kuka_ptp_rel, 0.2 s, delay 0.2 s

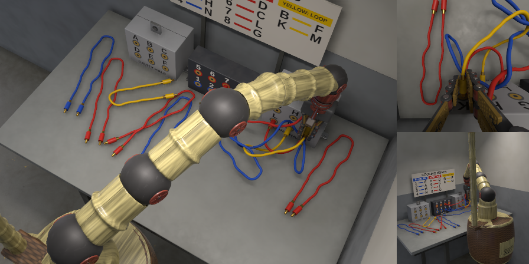R joints 25 62 -7 65 -1 64 -27, 729 -333 127, -6 1 -100, -5 100 1, 15. Torso joints 261. Base. Camera -112 -385 1450, 44 23 -87, 50 -86 2

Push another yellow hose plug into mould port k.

PTP_REL {A1 -0.26, A2 1.56, A3 -0.50, A4 -2.50, A5 0.02, A6 1.47, A7 0.22}
GRIP(0.0)
